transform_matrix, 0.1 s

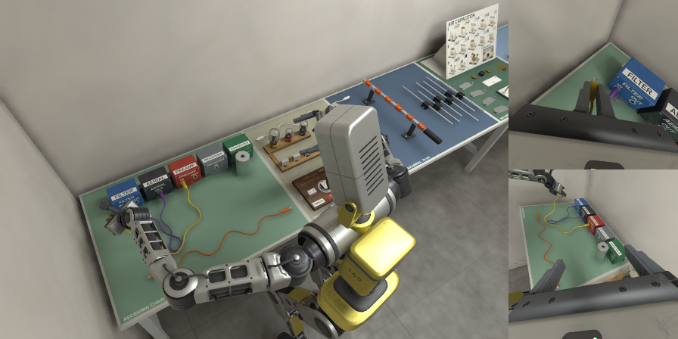R 375 -110 303, 59 66 -47, 81 -47 35, 110. L 614 543 116, 70 31 -64, 41 -91 0, 12. Base. Camera -154 532 1156, 47 -39 -79, -63 -78 1
right matrix: -0.013 0.810 0.586 0.375 0.587 -0.468 0.660 -0.110 0.809 0.353 -0.470 0.303; gripper: 0.110
left matrix: 0.586 0.410 0.699 0.614 0.264 -0.912 0.313 0.543 0.766 0.001 -0.643 0.116; gripper: 0.012
base: 0.000 0.000 0.000

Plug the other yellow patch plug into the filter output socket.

left matrix: 0.621 0.262 0.739 0.615 0.169 -0.965 0.200 0.503 0.765 0.001 -0.644 0.128; gripper: 0.000
